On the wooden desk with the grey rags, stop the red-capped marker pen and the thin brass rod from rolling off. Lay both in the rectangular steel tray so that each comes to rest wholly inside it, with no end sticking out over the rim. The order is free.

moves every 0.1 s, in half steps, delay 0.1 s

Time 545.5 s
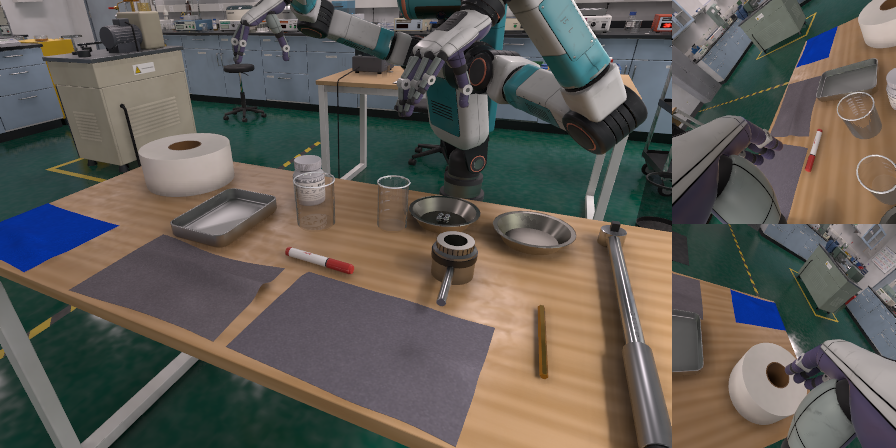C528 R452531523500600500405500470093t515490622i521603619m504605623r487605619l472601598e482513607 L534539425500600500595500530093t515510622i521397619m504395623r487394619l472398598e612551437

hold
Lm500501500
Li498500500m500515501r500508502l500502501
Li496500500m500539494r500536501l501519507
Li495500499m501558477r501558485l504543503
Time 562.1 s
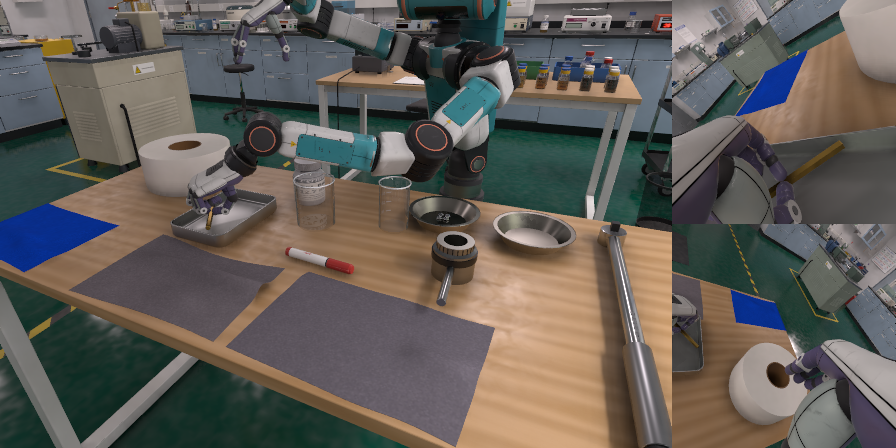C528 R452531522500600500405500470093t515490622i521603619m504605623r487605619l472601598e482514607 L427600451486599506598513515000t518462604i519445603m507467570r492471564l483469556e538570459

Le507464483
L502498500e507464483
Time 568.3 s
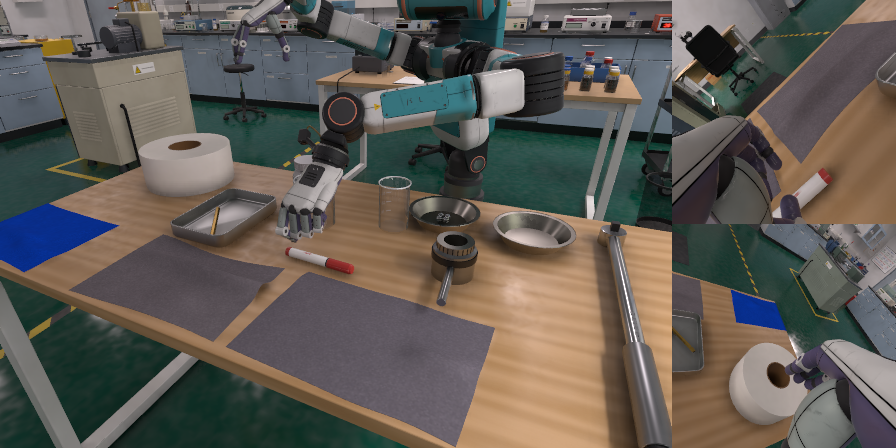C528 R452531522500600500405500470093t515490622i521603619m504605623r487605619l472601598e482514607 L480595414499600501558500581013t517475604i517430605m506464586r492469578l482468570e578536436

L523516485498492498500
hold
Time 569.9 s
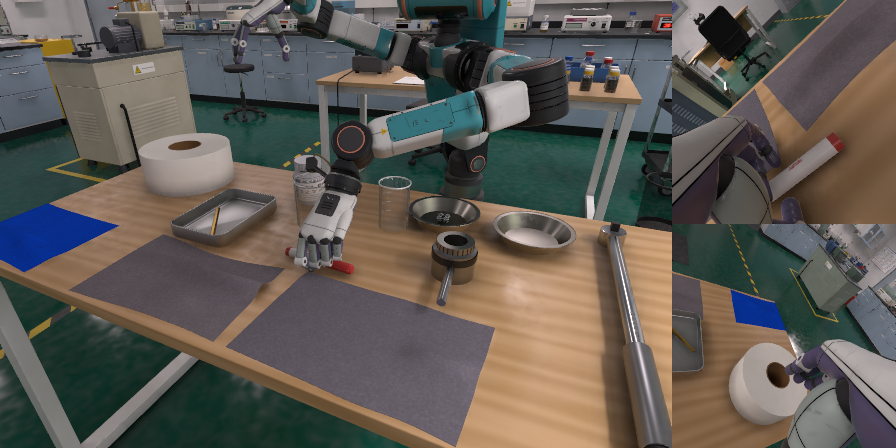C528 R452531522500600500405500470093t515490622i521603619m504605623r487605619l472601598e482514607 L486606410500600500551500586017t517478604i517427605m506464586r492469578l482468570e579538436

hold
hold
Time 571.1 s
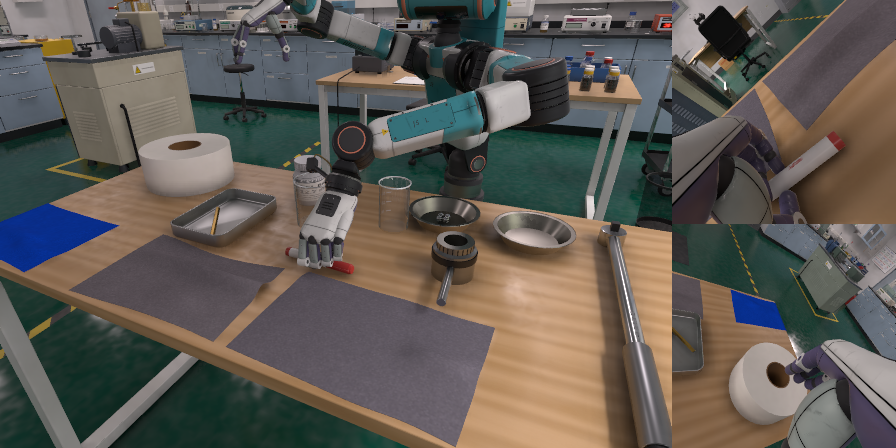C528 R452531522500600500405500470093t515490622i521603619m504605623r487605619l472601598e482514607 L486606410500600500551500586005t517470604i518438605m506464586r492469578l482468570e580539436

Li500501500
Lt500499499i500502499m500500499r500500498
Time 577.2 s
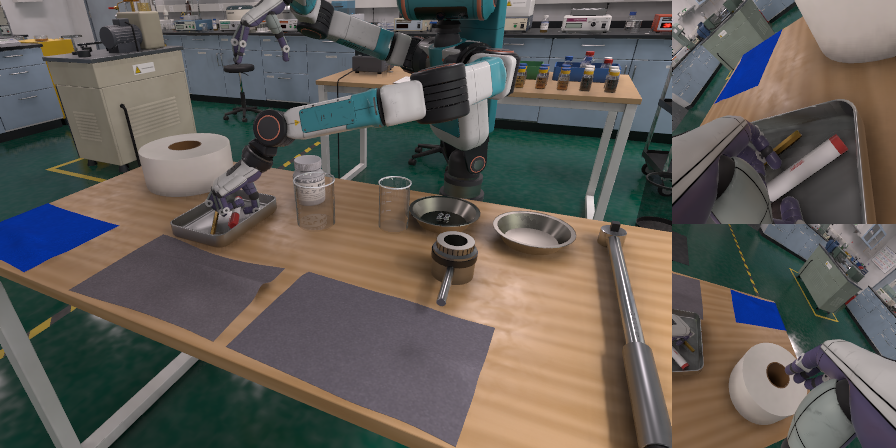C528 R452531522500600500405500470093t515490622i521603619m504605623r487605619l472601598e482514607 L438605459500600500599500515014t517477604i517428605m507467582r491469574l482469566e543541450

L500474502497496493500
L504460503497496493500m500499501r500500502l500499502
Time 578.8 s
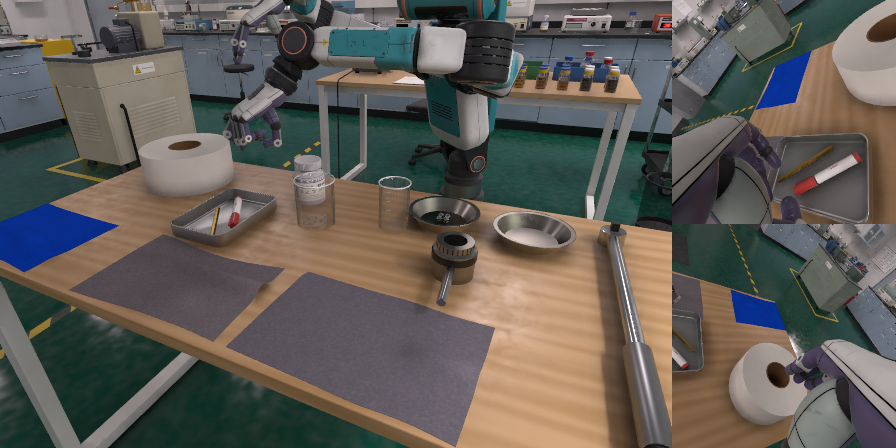C528 R452531522500600500405500470093t515490622i521603619m504605623r487605619l472601598e482514607 L453568460500600500597500524015t517476604i517428605m507463586r491469579l481468570e557524444

hold
hold
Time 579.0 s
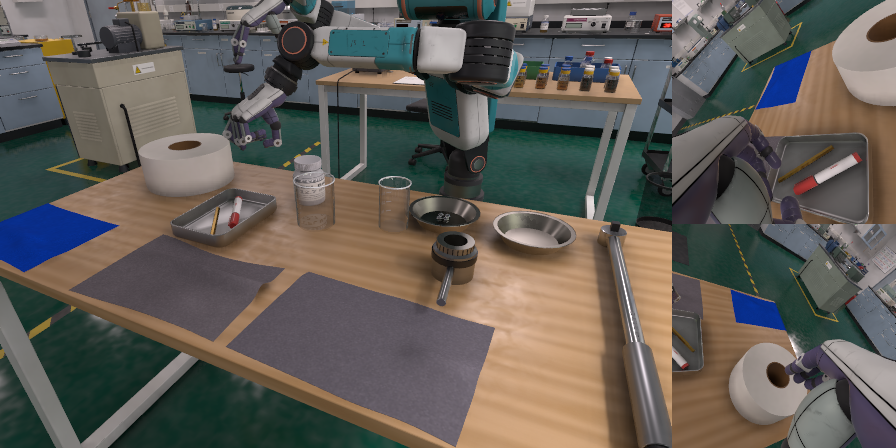C528 R452531522500600500405500470093t515490622i521603619m504605623r487605619l472601598e482514607 L453568460500600500597500524015t517476604i517428605m507463586r491469579l481468570e557524444

hold
hold
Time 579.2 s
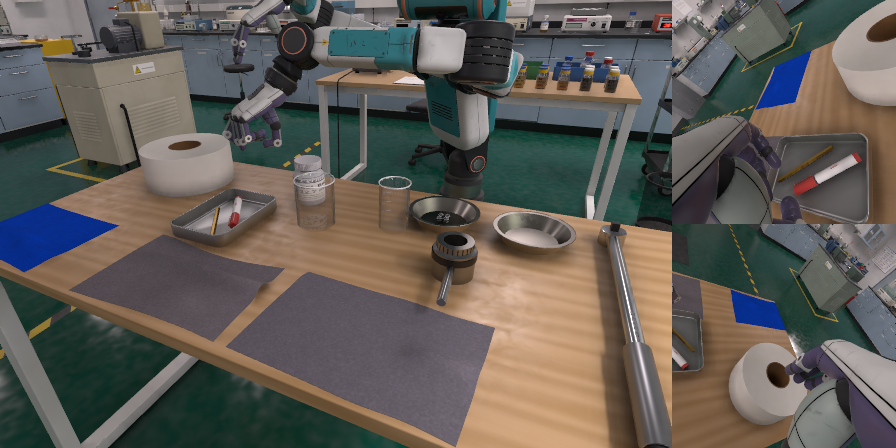C528 R452531522500600500405500470093t515490622i521603619m504605623r487605619l472601598e482514607 L453568460500600500597500524015t517476604i517428605m507463586r491469579l481468570e557524444

hold
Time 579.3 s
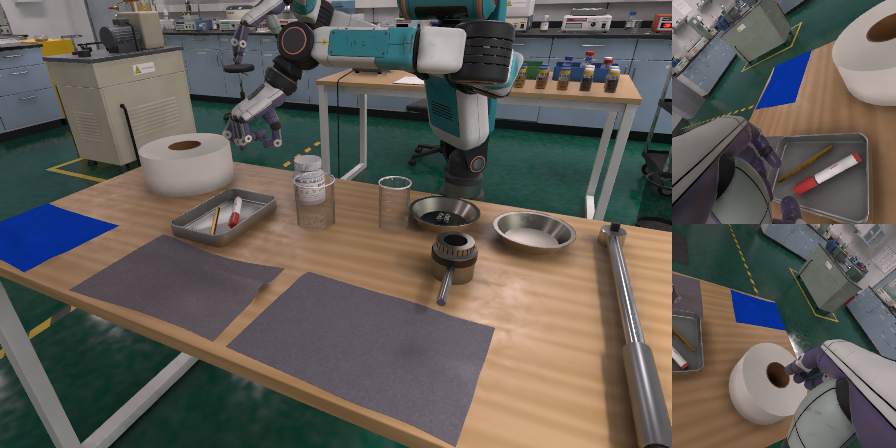C528 R452531522500600500405500470093t515490622i521603619m504605623r487605619l472601598e482514607 L453568460500600500597500524015t517476604i517428605m507463586r491469579l481468570e557524444

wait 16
R500500502
hold
hold
L502498500
done
